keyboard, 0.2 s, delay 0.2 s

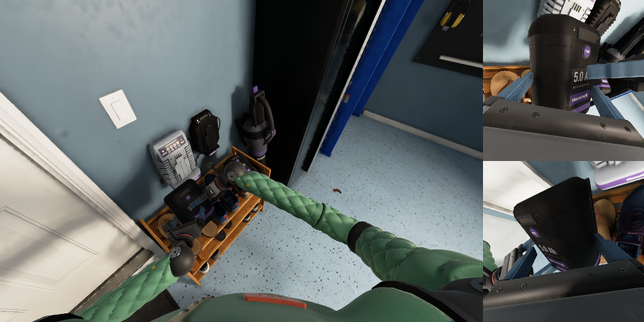R -177 721 412, -74 65 -17, 27 52 81, 110. L -217 739 345, -12 39 91, 93 -27 24, 110. Camera 1085, 0 76 66, 100 0 0

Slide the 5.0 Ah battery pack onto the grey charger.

R> d1 r8 w9 i2 j2 L> d1 r7 w9 i2 j2
